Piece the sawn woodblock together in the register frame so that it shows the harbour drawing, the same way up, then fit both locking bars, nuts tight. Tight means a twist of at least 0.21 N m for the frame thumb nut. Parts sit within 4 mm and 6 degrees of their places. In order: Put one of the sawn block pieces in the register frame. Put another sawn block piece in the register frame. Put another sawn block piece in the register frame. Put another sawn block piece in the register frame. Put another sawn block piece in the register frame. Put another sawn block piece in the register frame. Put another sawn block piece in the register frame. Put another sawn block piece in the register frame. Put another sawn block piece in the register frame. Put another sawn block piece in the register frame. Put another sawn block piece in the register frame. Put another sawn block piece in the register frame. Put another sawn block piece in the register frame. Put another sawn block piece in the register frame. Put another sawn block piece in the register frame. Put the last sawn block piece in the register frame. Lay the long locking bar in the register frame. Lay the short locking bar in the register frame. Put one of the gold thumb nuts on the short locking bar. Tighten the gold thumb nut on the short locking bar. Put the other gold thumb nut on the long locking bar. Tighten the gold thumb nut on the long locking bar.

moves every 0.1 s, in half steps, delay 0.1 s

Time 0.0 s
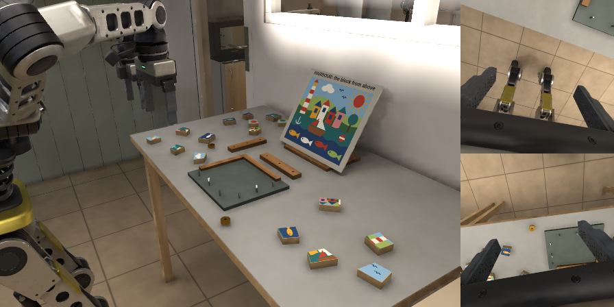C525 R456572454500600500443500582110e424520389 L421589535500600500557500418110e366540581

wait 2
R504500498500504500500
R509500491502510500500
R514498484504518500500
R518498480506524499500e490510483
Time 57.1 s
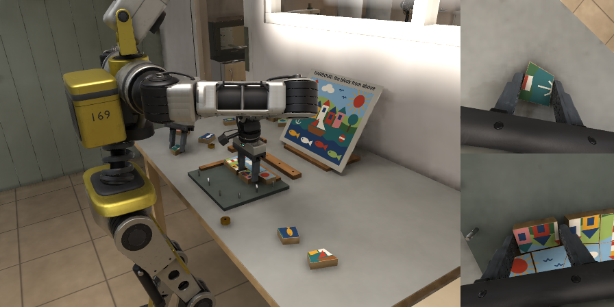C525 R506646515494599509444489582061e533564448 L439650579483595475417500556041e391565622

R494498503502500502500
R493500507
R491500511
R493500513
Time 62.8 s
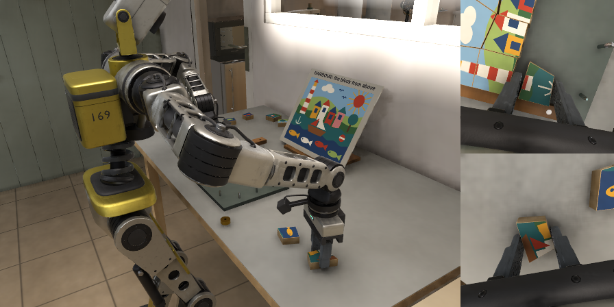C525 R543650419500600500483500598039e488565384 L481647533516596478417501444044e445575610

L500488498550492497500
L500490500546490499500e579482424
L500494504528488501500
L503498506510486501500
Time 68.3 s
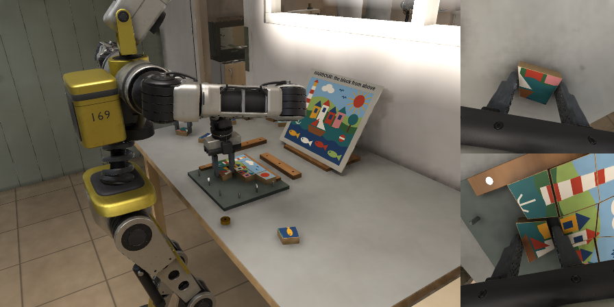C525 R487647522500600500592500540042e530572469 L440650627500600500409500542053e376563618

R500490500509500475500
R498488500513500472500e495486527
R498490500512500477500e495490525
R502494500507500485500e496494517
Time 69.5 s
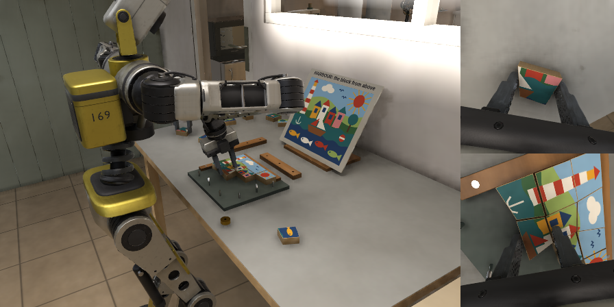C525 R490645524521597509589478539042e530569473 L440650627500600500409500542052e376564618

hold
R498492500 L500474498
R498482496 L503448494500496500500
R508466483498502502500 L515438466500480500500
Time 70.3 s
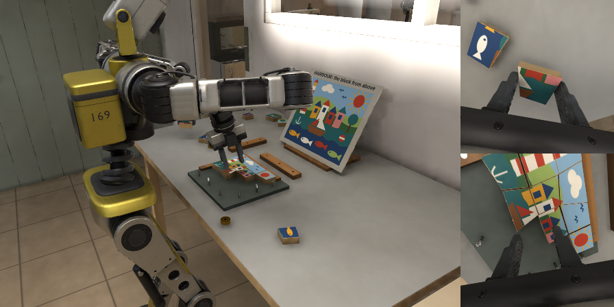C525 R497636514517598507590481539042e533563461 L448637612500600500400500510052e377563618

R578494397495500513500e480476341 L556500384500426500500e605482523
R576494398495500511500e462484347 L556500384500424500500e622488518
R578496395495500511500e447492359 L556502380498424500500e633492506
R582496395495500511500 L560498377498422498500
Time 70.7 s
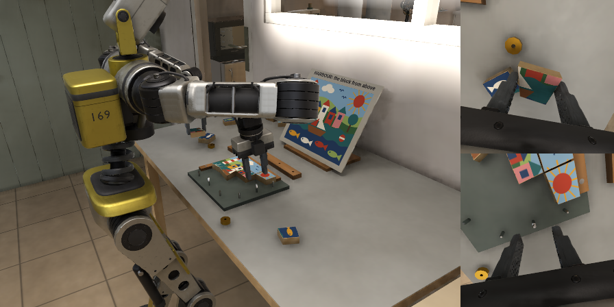C525 R514635492509600504591490539042e529558427 L460637586500600501410500456052e399559623

R584494395493500511500 L560498375500420498500
R569494408493500511500 L562498375500418500500
R551496432 L564500375498418500500e645516443
R530498461498498502500 L564500375498418498500e635516426
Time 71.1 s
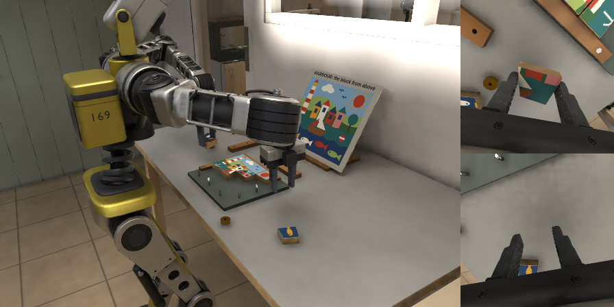C525 R530634471501600501592499539042e516559404 L473636560499600501449501414052e431561619

R512500483 L561498373498420498500e620520417
R502500498498500500500 L561498373498420498500e607524407
L564500375500418500500e598524393
L562498379500420500500
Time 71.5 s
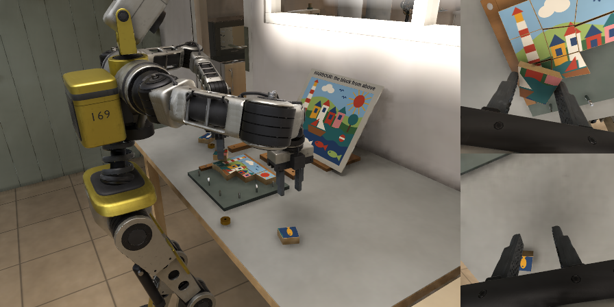C525 R532634468500600500592500540042e513559401 L486636532500600500506500400052e458565601

L559498385500426498500
L545504411498442498500
L528510445498462498500
R500500500 L515512474500480498500
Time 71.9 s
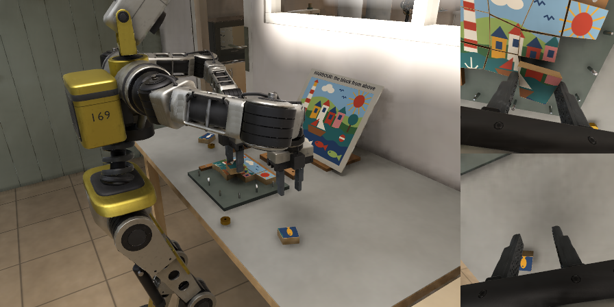C525 R532634468500600500592500540042e513560401 L496637510499600500551501414052e473570579

L509506491
L504502500500498500500
hold
hold
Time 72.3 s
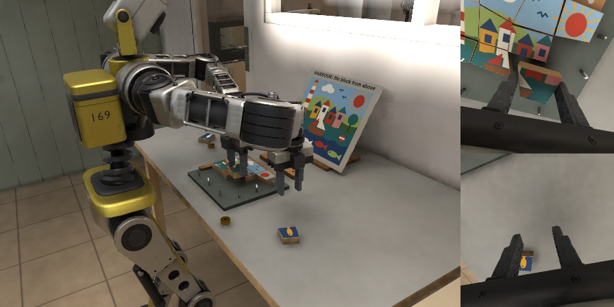C525 R532634468500600500592500540042e513560401 L498638508500600500556501417052e474571575

hold
L500516500
L498530500
L498536500
L500532500
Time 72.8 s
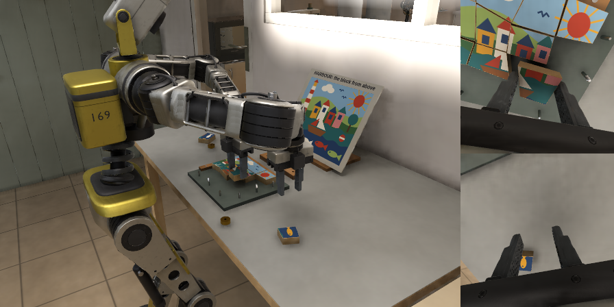C525 R532634468500600500592500540042e513560401 L498641508500600500556500417052e474573575

L500524502e498508500
L500514504e498498504
L500506504
L500504502500500500503
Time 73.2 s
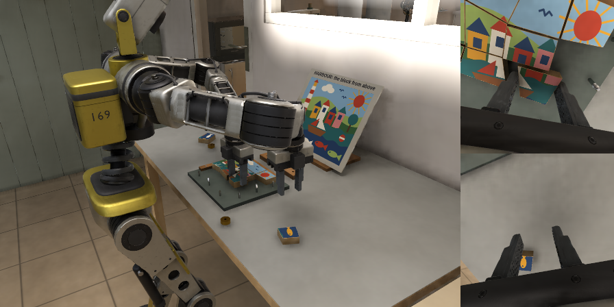C525 R532634468500600500592500540042e513559401 L498647508500600500556500417052e474575574

hold
hold
L500494500509500505500
L500490500517500512500
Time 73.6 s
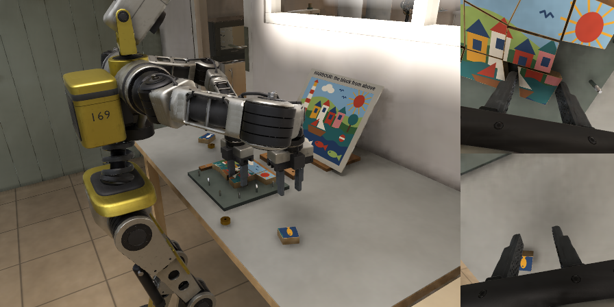C525 R532634468500600500592500540042e513559401 L498647509500600500556500417055e473575574

L502490500519506512500
L500492502517514510500
L498496504511526507500
L499498506504532502500
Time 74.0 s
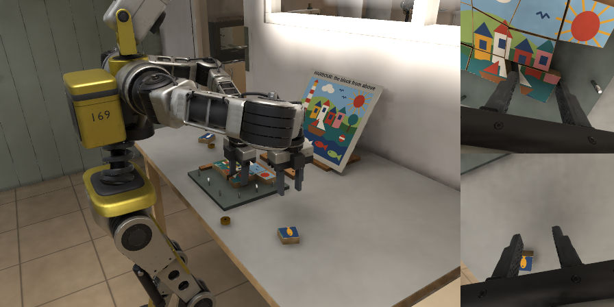C525 R532634468500600500592500540042e513559401 L498645509492599513551515416055e476573567

L495500515500522500500
L492500519
L492500519
L493500515
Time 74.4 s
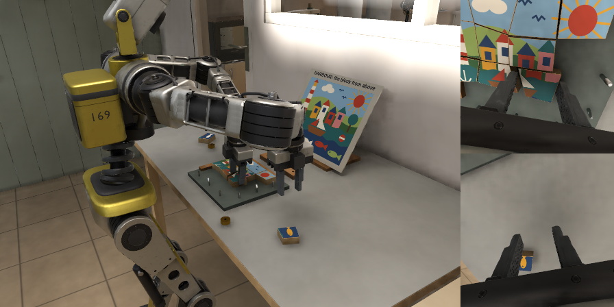C525 R532634468500600500592500540042e513559401 L497645512493599516537517409056e476572568

L495500509
L498500504
hold
hold
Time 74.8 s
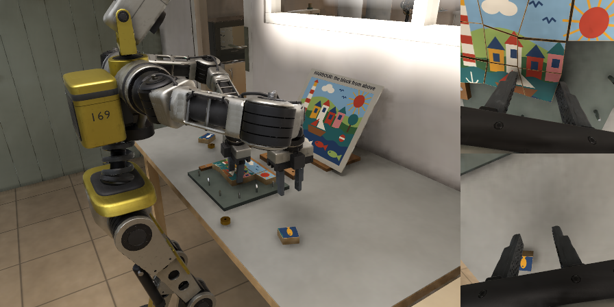C525 R532634468500600500592500540042e513559401 L496645514493599516538517409056e475572570

hold
L500492498
L500482496
L502462496494500497500
L502448496485500493500
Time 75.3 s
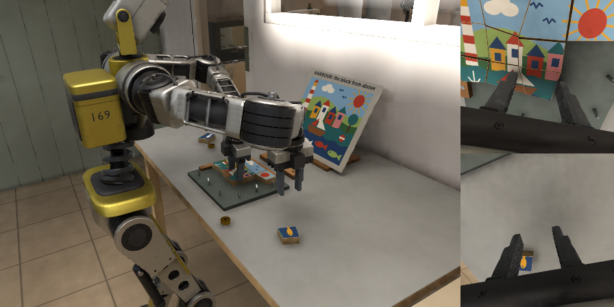C525 R532634468500600500592500540042e513559401 L496643513493599516538517409055e475571570

L502454498479500492500e486478544
L502472498479500490500
L502488498485500493500
hold
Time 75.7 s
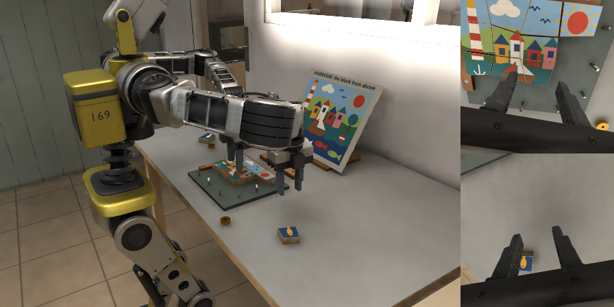C525 R532634468500600500592500540042e513559401 L496634513499600503538503408055e473567578

hold
L500500500
hold
B499500498
B498500492
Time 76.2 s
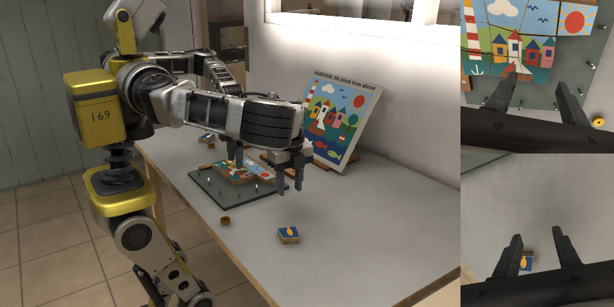C525 R532634468500600500592500540042e513559401 L496634513500600500538500408055e472568580

B497500484
B495500475
R500500498 B493500466
L500500498 B492500458
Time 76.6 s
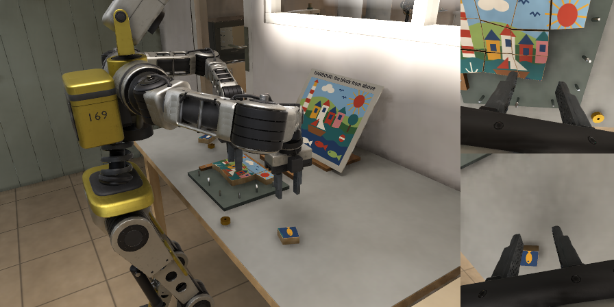C525 R530634462500600500593500536042e507559396 L496634509500600500534500406055e475568577

B491501451
B489501444
B488501438
R498500498 B487501432
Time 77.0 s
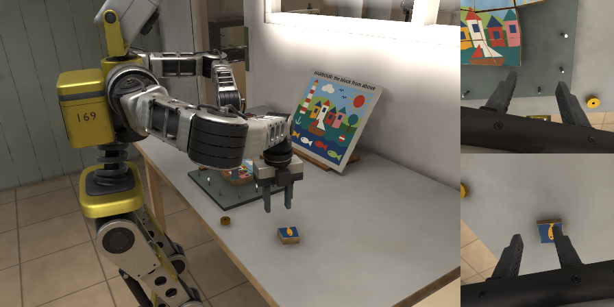C525 R521634445500600500598500522042e489559383 L494634496500600500520500402055e483568566

B486501428
B485501424
B484501421
R500500500500502500500 B484501418
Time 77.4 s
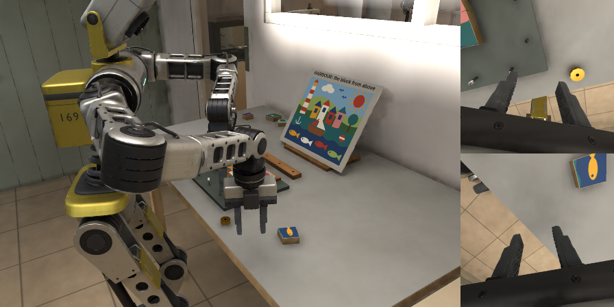C525 R502634422500600500600500501042e458560369 L487634478500600500499500400055e491568549

B484501417
B484501417
B484501418
B484501419
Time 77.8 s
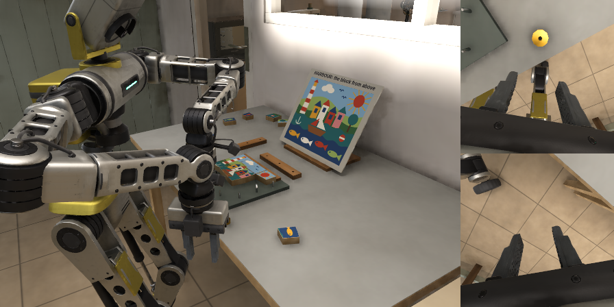C525 R475634402500600500597500475042e419560361 L474634460500600500474500403055e496568527

B485501422
B485501426
L500500500 B486501430
B487501435
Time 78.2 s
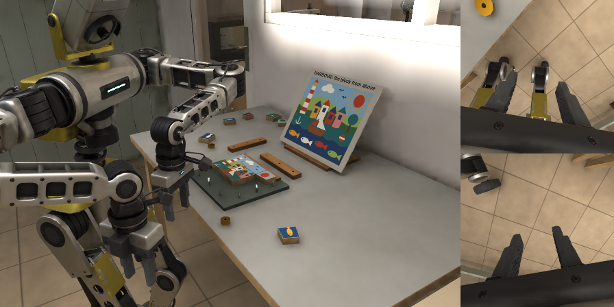C525 R446634389500600500588500453042e382560362 L458634446500600500452500412055e495568506

B489501440
B490501447
B491500454
B492500462
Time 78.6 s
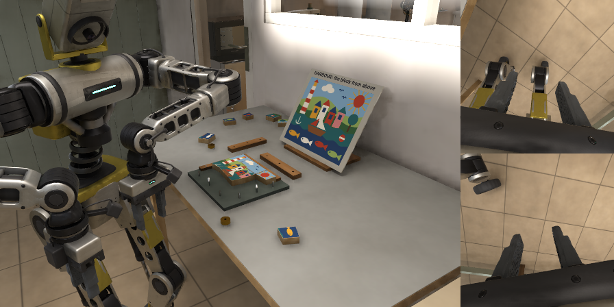C525 R422634384500600500578500438042e354560370 L444634438500600500437500422055e491568491

B494500471
R502500500 B496500479
B498500487
R502500500500498500500 L502500500 B498500497
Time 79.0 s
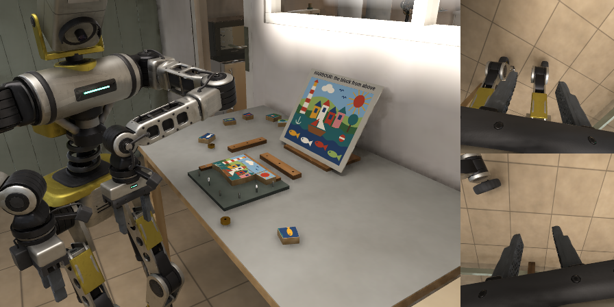C525 R409634384500600500572500431042e340560375 L436634434500600500430500428055e488568483

B495500513
B488500531
R502498502 L500500502 B482499547
L500498504 B477499558
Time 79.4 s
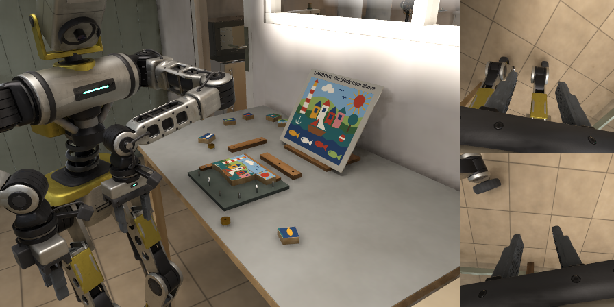C525 R411634386500600500575500434042e342560375 L436634437500600500433500426055e487568488

R502500502 B475499563
L500500500500498500500 B475499561
L500500500 B478499554
B484499540
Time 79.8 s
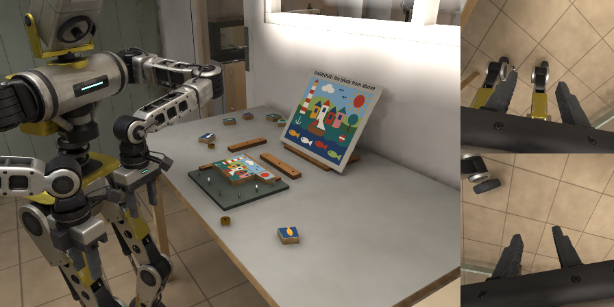C525 R423634397500600500586500448042e357559374 L438634453500600500447500415055e479568511

B492499522
R500502498 B500500511
R498502496 L500502496500502500500 B510500517
R500500500 B521501534
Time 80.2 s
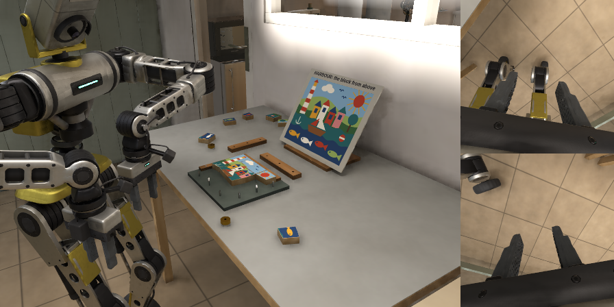C525 R427634403500600500590500456042e364559374 L438634460500600500455500411055e474568521

L504502502 B530501550
B535502560
B536502564
B534502561
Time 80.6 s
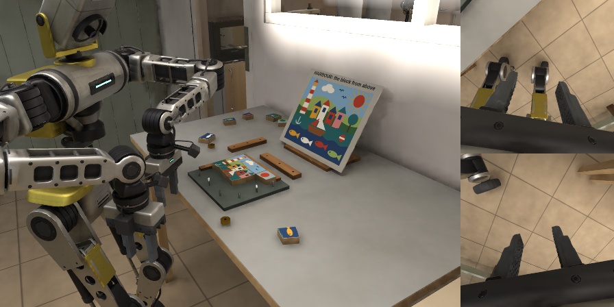C525 R451634407500600500595500468042e392560371 L454634465500600500466500406055e481568531

B528501552
R500500500 B520501537
R498500500500500500500 B510501518
R496498498 L498498498
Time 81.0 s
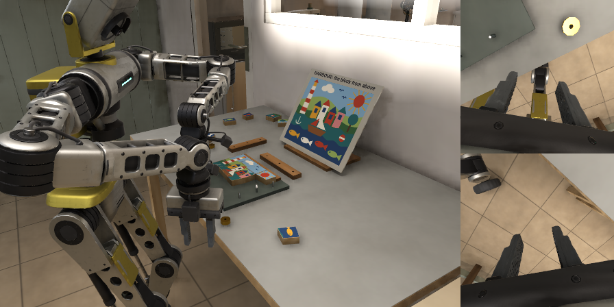C525 R478634417500600500599500483042e425559371 L472634474500600500482500402055e488568544

hold
hold
hold
hold
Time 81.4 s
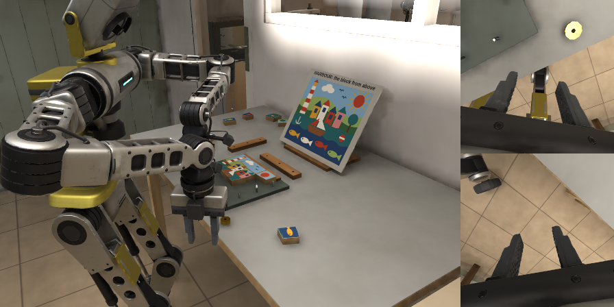C525 R478634417500600500599500484042e426559372 L472634474500600500482500402055e488568544

hold
L506500517500490502505
L516502539500478504500
L529502569501462506500
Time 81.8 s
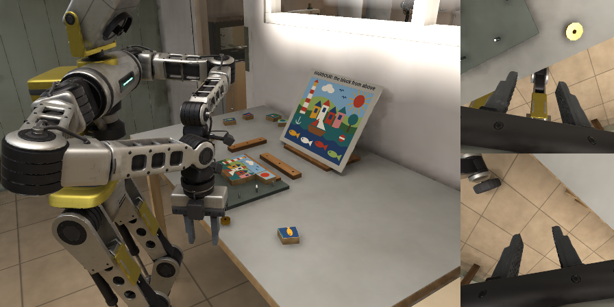C525 R478634417500600500599500484042e426559372 L473634476500600500485500401057e489568546

L540502596499448510500
L546502614499436512500
L549504622497430512500e474500635
L551504621497430510500e461494633
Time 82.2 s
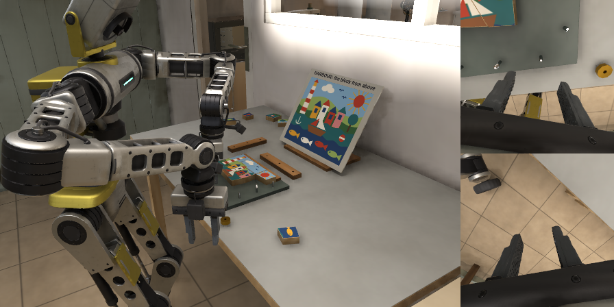C525 R478634417500600500599500484042e426559372 L481634495493600498521499402060e488569567

L553502621495430511500
L555502621493430511500
L555502623493430509500
L555502623493430507500
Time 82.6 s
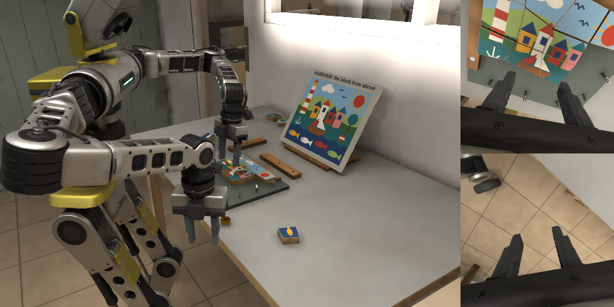C525 R478634417500600500599500484042e426559372 L492635521489599489568499427060e477569595

L557502621491430507500
L559504621490430505500e428492566
L559504621490430503500e431490555
L559502621490430501500e436494545
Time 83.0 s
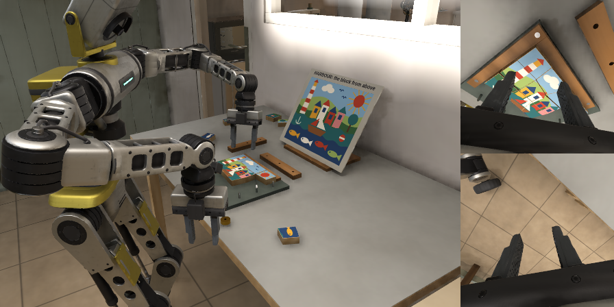C525 R478634417500600500599500484042e426560372 L504635547493597477596500471060e461568613

L559502623488430499500e447496534
L561502622488430497500
L561502624490430497500
L561502624489432495500
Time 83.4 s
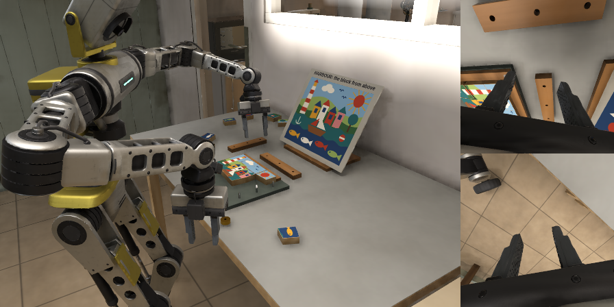C525 R478634417500600500599500484042e426560372 L517636574508594468597500523060e449567621

L561502626491430493500
L563500628491430493500
L563502628493430493500
L563502628495430490500e515504492
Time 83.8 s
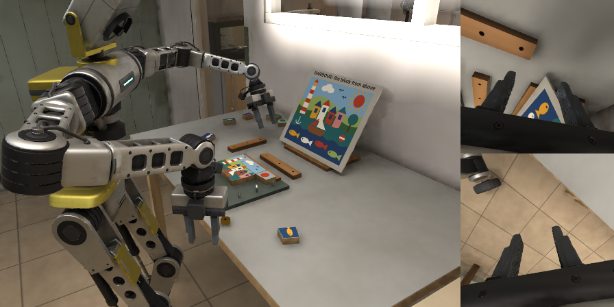C525 R478634417500600500599500484042e426560372 L531636601528591470573501569060e446568622

L559502627495430488500e525504489
L557500623497434488500
L552502611499440490500
L541502582501456492500
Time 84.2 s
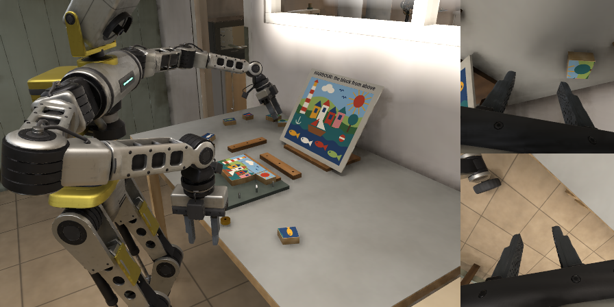C525 R478634417500600500599500484042e426559372 L543636629546587485529501596060e450570620

L525500552501472494500
L514500523502486496500
L507502507
hold
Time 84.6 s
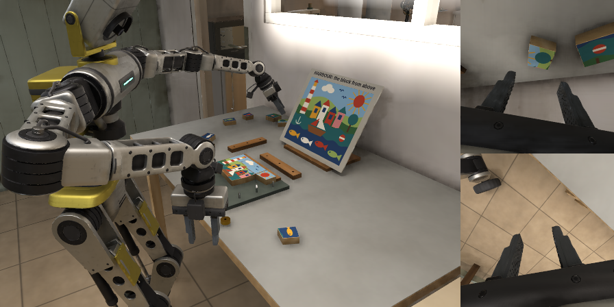C525 R478634417500600500599500484042e426559372 L549636642552585497506500600060e456572616

L500500500500500500500
hold
hold
L502522498
L504542496500498500500
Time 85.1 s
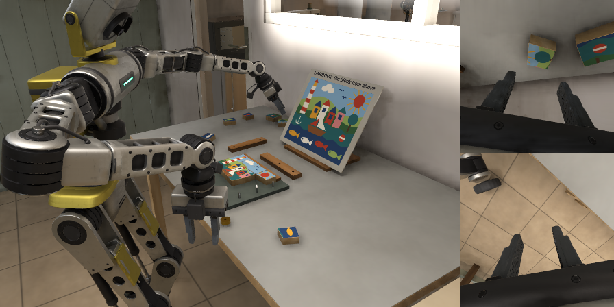C525 R478634417500600500599500484042e426559372 L549636642552585497505500600060e456572616

L504554496
L502552498
L500540498
L500524498
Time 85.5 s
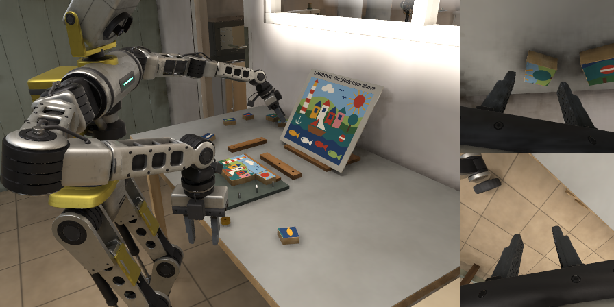C525 R478634417500600500599500484042e426559372 L550646641552585497504500600060e459578612

L500512500
hold
hold
L500500500500500502478
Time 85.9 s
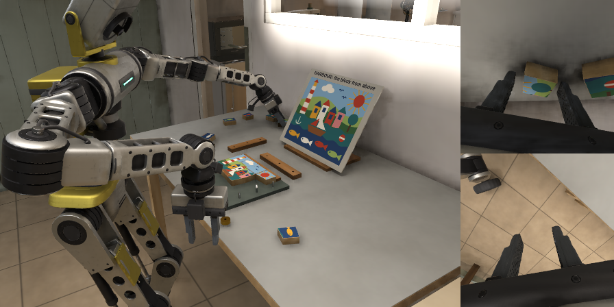C525 R478634417500600500599500484042e426559372 L550650641552585497504500600060e461580611

hold
hold
hold
hold
hold
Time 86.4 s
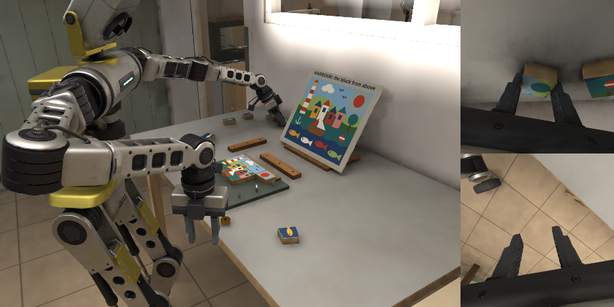C525 R478634417500600500599500484042e426559372 L550650641552586497504500600039e461580610

R511500505500488500520 L500474500
R526502513500472500500 L500448498500502498500
R547502523500452500500 L497424486500512498500
R566502531500434500500 L492420465500526500500e467452532
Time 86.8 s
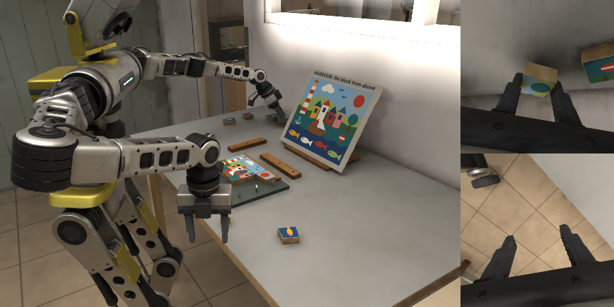C525 R482634419500600500600500498062e429559372 L550643640552585497506500600039e459577613

R578502538500420500500 L482446427500554502500e472466523
R585504542500412500500 L471480394500580502500
R587504543500408500500 L465498377500594500500
R587502543500408498500 L463500375498596500500
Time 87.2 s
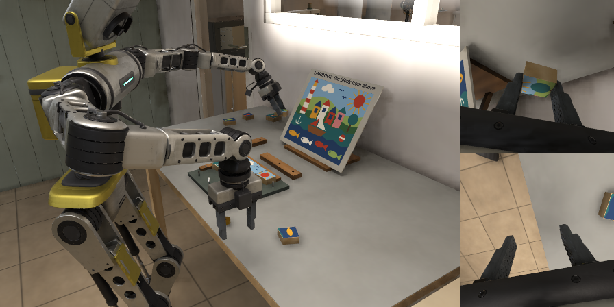C525 R499635427499600500583501555062e446558380 L545633623545586475549499587039e453570618

R587502543500410498500e570500559 L461500373498598500500
R587504541500410500500e567502563 L461500375498598500500e536506478
R583502540500414500500e559508562 L459500378498598500500e543500471
R572502535502424500500e550512559 L457500380498598500500
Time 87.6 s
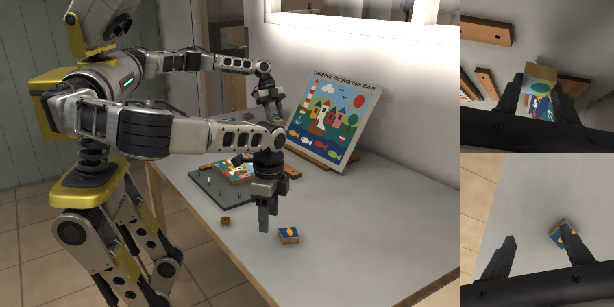C525 R518635437499600500531501595062e462558393 L537633597518586451594500534039e456572616

R551502525502444498500 L456500382498598502500
R534502515500464498500 L458500386500598502500
R517502506500482498500 L458500388500598500500
R506500503500492500500 L458502390500596500500
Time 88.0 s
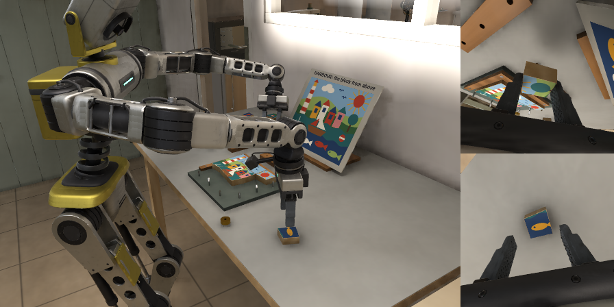C525 R528636442500600500495500600062e470560403 L528633572481586452593500462039e466573608

L461504393500596502500
L463504395500596502500e558500416
L465506397498596500500e553500410
L465504397498596500500e543500407
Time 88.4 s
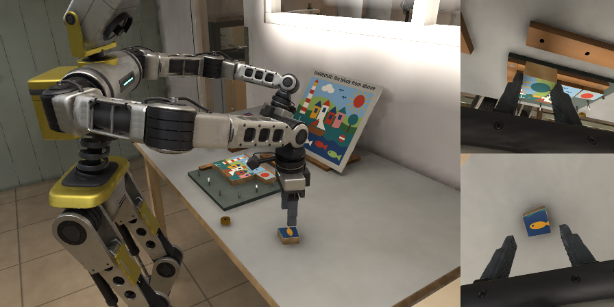C525 R528636442500600500493500600062e471561404 L519634549453585477545500411039e478574592

L467506399500594500500e540500397
L471506398500594500500e533498390
L473504398500596500500e524498385
L476504400500594500500e514496384
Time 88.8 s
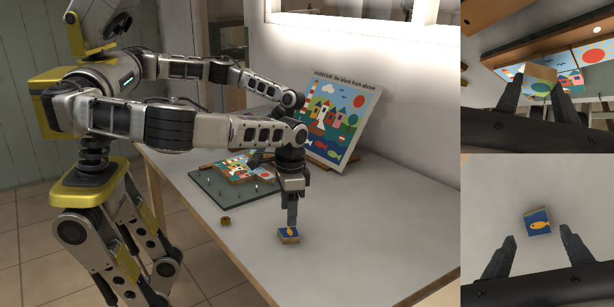C525 R528636442500600500493500600062e471560404 L513635527449585513475500403039e487574570

L478504404500588500500e506484385
L483506413500580500500e497482396
L490510439500556500500e493492428
L492514465498532500500
